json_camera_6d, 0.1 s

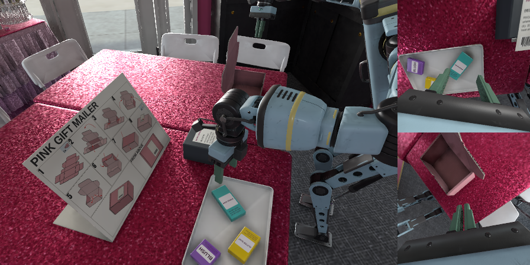R 284 -463 1216, -12 93 34, -72 -32 62, 5. L 75 104 703, 1 75 66, 61 -52 60, 62. Base. Camera 669, -1 -75 -66
{"right": {"position": [0.284, -0.463, 1.216], "rotation": [-0.686, 0.169, -0.708, -0.717, -0.321, 0.618], "gripper": 0.005}, "left": {"position": [0.075, 0.104, 0.703], "rotation": [-0.793, -0.396, 0.462, 0.609, -0.524, 0.596], "gripper": 0.062}, "base": [0.000, 0.000, 0.000]}

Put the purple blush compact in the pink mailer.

{"right": {"position": [0.277, -0.473, 1.212], "rotation": [-0.571, 0.177, -0.802, -0.809, -0.285, 0.513], "gripper": 0.004}, "left": {"position": [0.057, 0.144, 0.657], "rotation": [-0.777, -0.413, 0.476, 0.630, -0.511, 0.585], "gripper": 0.065}, "base": [0.000, 0.000, 0.000]}
